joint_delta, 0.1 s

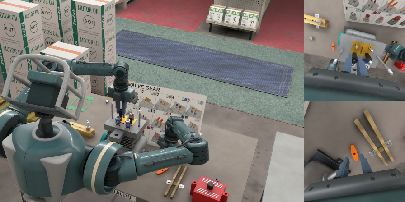R joints 101 55 -116 95 -74 78 -119, 442 -294 54, -18 10 -98, -45 -89 0, 32. L joints 117 0 -98 72 118 -92 71, 442 -67 270, 0 0 -100, 0 -100 0, 15. Torso joints 283. Base. Camera -722 -667 1165, 79 31 -54, 39 -92 5

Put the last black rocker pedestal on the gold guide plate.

R512497482500507491498500 L485504489520488522509485 B500500500
